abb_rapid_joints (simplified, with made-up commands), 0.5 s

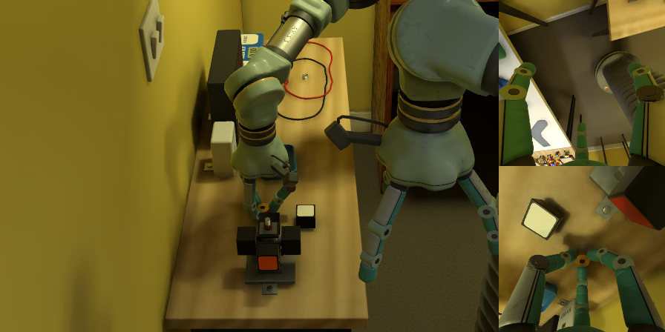R joints 85 24 -109 65 -108 81 -153, 603 -192 21, 0 0 -100, 99 -15 0, 19, tips 0 -17 146, 16 8 147, -16 10 146. L joints 111 41 -96 94 -114 119 -77, 512 229 306, 0 0 -100, 0 -100 0, 142, tips 0 82 147, 71 -41 147, -71 -41 147. Torso joints 354. Camera 783 786 862, -13 -79 -60, -97 21 -7
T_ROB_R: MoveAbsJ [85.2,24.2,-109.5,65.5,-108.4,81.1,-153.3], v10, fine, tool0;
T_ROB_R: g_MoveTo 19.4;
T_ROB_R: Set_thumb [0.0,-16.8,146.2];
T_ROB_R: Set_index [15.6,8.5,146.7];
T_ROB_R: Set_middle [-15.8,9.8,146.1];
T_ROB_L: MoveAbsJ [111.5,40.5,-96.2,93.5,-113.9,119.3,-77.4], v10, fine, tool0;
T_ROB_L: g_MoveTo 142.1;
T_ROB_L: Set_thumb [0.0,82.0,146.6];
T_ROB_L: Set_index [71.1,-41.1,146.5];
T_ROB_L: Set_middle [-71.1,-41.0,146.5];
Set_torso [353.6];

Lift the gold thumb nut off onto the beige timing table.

T_ROB_R: MoveAbsJ [84.6,24.0,-109.4,65.0,-108.5,80.6,-153.2], v10, fine, tool0;
T_ROB_R: g_MoveTo 28.3;
T_ROB_R: Set_thumb [0.0,-21.7,146.3];
T_ROB_R: Set_index [19.8,11.0,147.1];
T_ROB_R: Set_middle [-20.0,12.1,146.3];
